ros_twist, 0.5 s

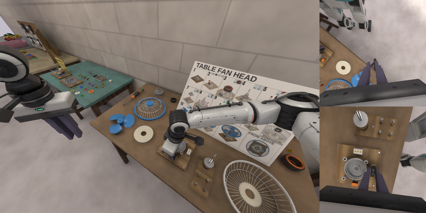R 373 -73 37, 0 0 -100, -81 58 0, 19. L 380 300 228, 0 0 -100, -25 97 0, 17. Base. Camera 153 -3 570, 73 -3 -68, -4 -100 0

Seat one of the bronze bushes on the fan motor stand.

right_twist: {linear: {x: 0.013, y: -0.048, z: 0.113}, angular: {x: 0.01, y: -0.02, z: -0.13}}
right_gripper: {position: 0.032}
left_twist: {linear: {x: 0.000, y: 0.000, z: 0.000}, angular: {x: 0.00, y: 0.00, z: 0.00}}
left_gripper: {position: 0.017}
cmd_vel: {linear: {x: 0.000, y: 0.000}, angular: {z: 0.000}}
